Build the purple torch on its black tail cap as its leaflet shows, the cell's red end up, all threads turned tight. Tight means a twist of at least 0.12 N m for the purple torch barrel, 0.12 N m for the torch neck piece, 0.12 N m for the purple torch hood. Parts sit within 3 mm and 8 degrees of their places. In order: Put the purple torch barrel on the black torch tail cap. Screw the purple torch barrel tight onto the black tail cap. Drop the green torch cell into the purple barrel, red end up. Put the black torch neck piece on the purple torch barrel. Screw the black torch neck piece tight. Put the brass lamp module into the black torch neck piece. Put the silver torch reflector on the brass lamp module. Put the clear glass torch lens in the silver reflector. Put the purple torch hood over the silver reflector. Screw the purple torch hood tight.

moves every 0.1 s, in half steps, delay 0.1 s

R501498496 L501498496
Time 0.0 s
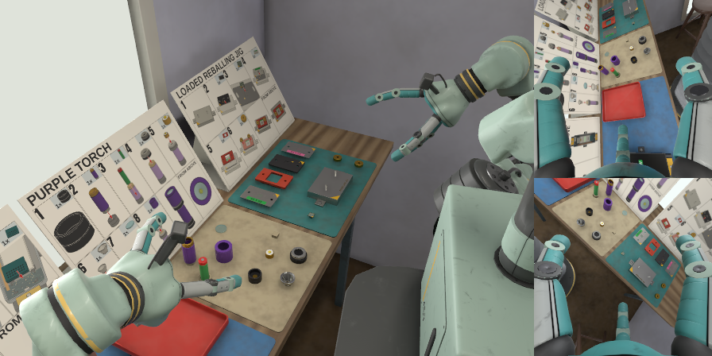C537 R563628453426567507514504599142t500418647i571541647m429541647e648644451 L467629363524560577596495474142t500582647i571459647m429459647e466639266

B496500500
B486500500
R505496497 L505496497 B477500500
B478500500
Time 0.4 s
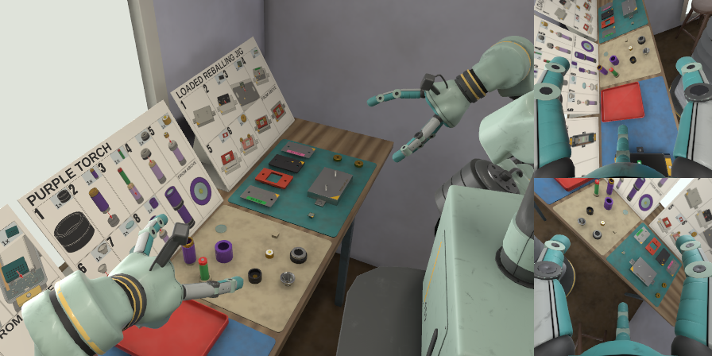C537 R564628453427568507514505599142t500418647i571541647m429541647e650644451 L469629362524560576596494474142t500582647i571459647m429459647e468639266

hold
hold
hold
hold
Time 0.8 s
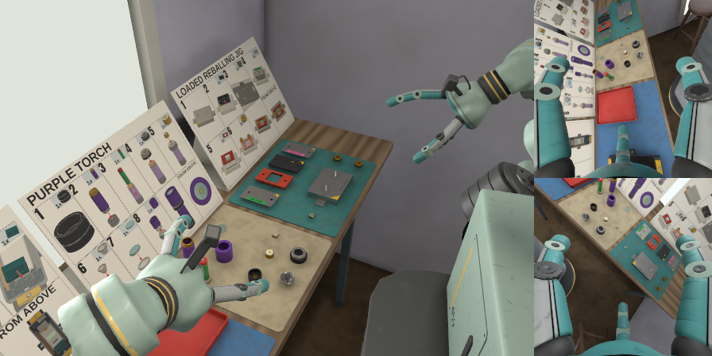C537 R570628451426567507514505599142t500418647i571541647m429541647e656643450 L475628361524560577596495474142t500582647i571459647m429459647e473639265

hold
R511496493
hold
hold
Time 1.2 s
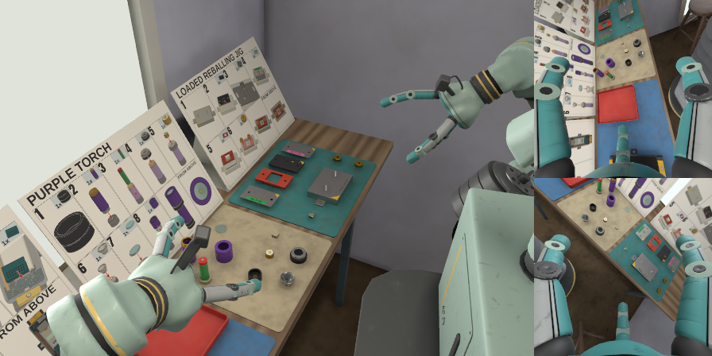C537 R570628451426567507514505599142t500418647i571541647m429541647e656644449 L474628361524560577596495474142t500582647i571459647m429459647e473639264

hold
hold
hold
hold
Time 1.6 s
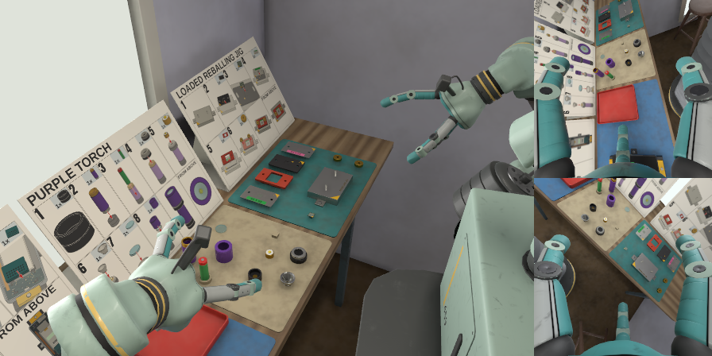C537 R570628451426567507514505599142t500418647i571541647m429541647e656644449 L474629361524560577596495474142t500582647i571459647m429459647e473639265

hold
hold
hold
hold
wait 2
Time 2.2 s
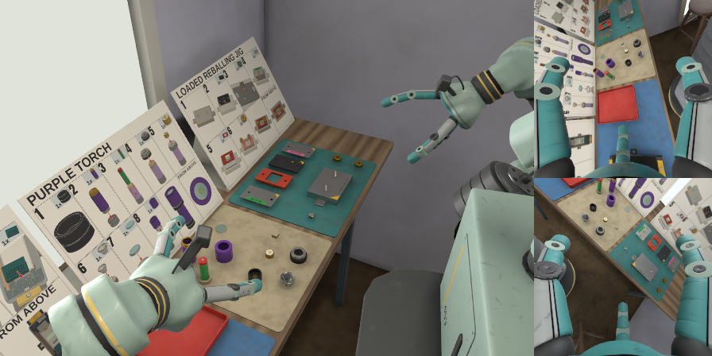C537 R570628451426567507514505599142t500418647i571541647m429541647e656644449 L474628361524560577596495474142t500582647i571459647m429459647e473639265

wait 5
R481500494498500482500t500506500i495497500m505497500
R459504490495502465500t500512500i490494500m510494500
R425510485493504453500t500511500i490494500m510494500
R398516483491506451500t500509499i491495499m509495499e370372629
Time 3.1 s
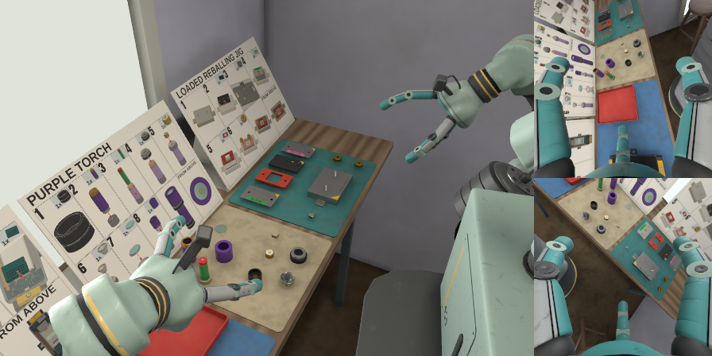C537 R567628451433574506514505599130t500427647i563536647m437536647e651633457 L474628361524560577596495474142t500582647i571459647m429459647e473639265

R377520477491506457500t500506500i491495500m509495500e325390631
R363524475492506461500t500505500i490495500m510495500
R357526473494508466500t500506500i490494500m510494500
R355526472493508470500t500507500i490494500m510494500
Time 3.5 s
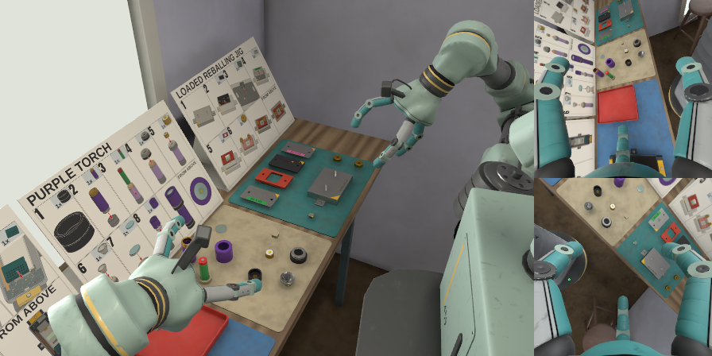C537 R552631448450587504518505598110t500435647i553531647m447531647e632621472 L474629361524560577596495474142t500582647i571459647m429459647e473639264

R356528470494508473500t500508500i490494500m510494500
R354528470496508475500t500508500i490494499m510494499
R354528470497508478500t500508500i490494495m510494495
R353528472496508480500t500508500i490494490m510494490
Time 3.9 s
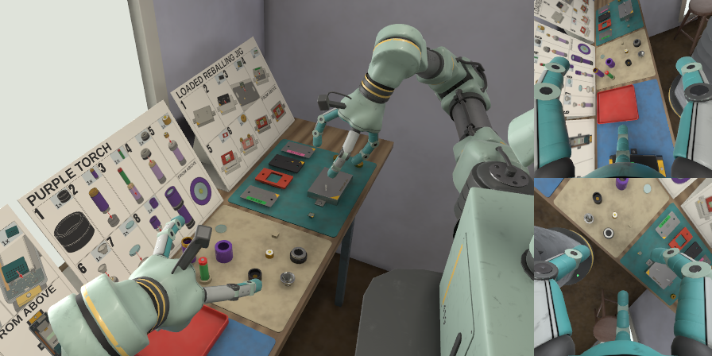C537 R530636445465594503523506597085t500444647i541524647m459524647e599614482 L474629361524560577596495474142t500582647i571459647m429459647e473639264

R355528472496510480500t500508500i489494487m511494487
R355528472496510482500t500511495i491495491m509495491
R357530473498510482500t500512491i496498495m504498495
R357534473497508484500t500512489i498499499m502499499
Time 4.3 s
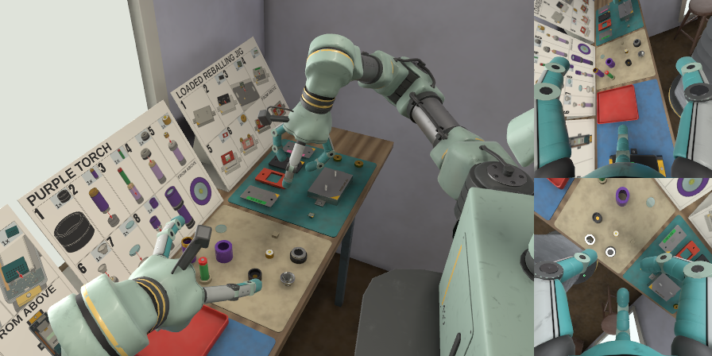C537 R508641441476597502528505596056t500455646i527516634m472516634e571613481 L474629361524560577596495474142t500582647i571459647m429459647e473639264

R359542474499508485500t500511491
R361548474499508485500t500509498i493496497m507496497
R365556475499508485500t500496504i499499500m501499500
R369564477499508485500t500498500
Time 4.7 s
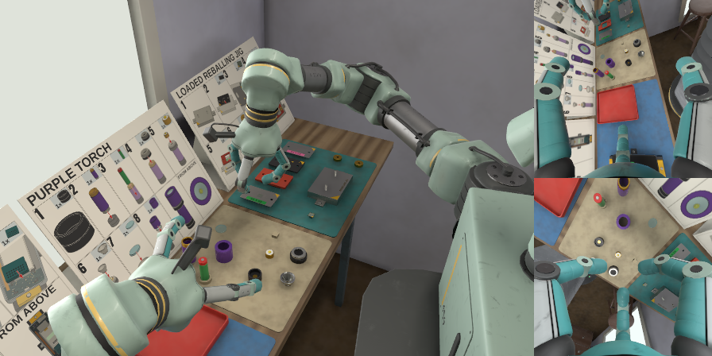C537 R487647437486599501533504594042t500470635i525514632m475514632e549613474 L474628361524560577596495474142t500582647i571459647m429459647e473639264

R372572478498508487500t500501496
R378576480498510487500t500503496i498499499m502499499
R388574481499508489500t500508496i489494494m511494494e401536418
R402570484499508491500t500500499i499499499m501499499
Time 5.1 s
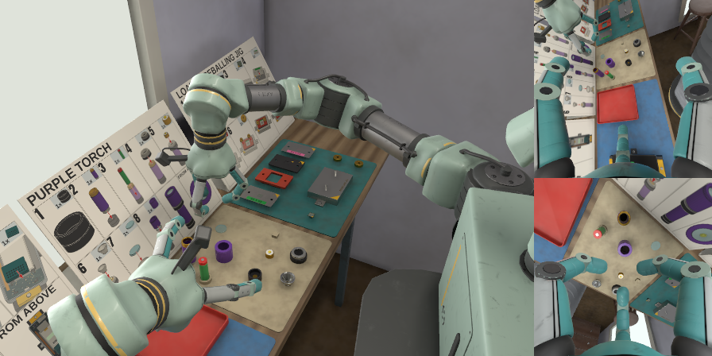C537 R467657433495600500537502593041t500470634i524514632m476514632e532616463 L474629361524560577596495474142t500582647i571459647m429459647e473639264

R424556487500506494500t500500499i504502502m496502502
R446542490499504496500
R468522494
R486510497
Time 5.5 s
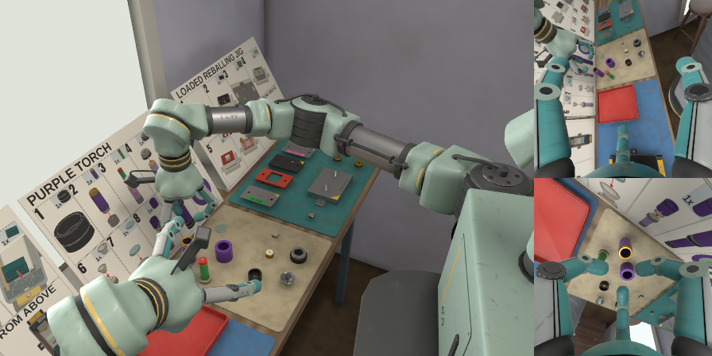C537 R454667431500600500541500591039t500471632i523513632m477513632e521620452 L474629361524560577596495474142t500582647i571459647m429459647e473639264

Rt500500501i501501500
hold
hold
hold
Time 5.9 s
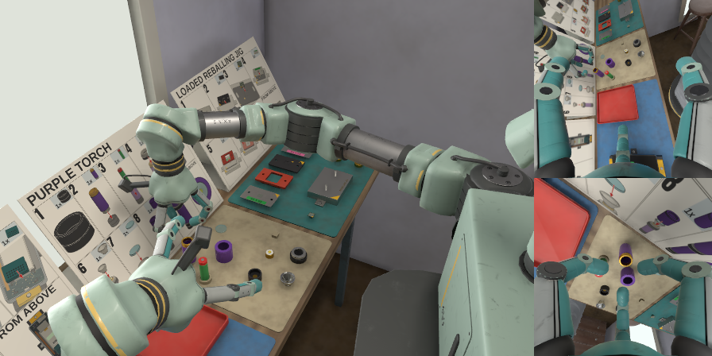C537 R452669431500600500541500591042t500471633i525515633m475514633e519621450 L474628361524560577596495474142t500582647i571459647m429459647e473639264

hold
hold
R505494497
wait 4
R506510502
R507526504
